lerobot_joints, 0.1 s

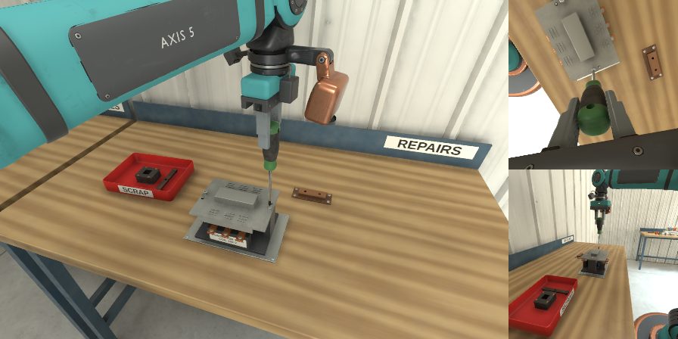R joints 18 -5 88 0 97 81, 565 -165 272, 0 0 -100, 99 -16 0, 31. Base. Camera 146 -290 515, 76 28 -59, 34 -94 -2
{"j1.pos": 18.1, "j2.pos": -5.4, "j3.pos": 88.4, "j4.pos": -0.2, "j5.pos": 96.8, "j6.pos": 81.0, "grip.pos": 28, "forward.pos": 0.0, "left.pos": 0.0, "turn_left.pos": 0.0}

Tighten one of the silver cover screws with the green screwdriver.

{"j1.pos": 18.2, "j2.pos": -5.6, "j3.pos": 88.7, "j4.pos": -0.1, "j5.pos": 96.8, "j6.pos": 48.3, "grip.pos": 0, "forward.pos": -0.2, "left.pos": 0.2, "turn_left.pos": 0.0}
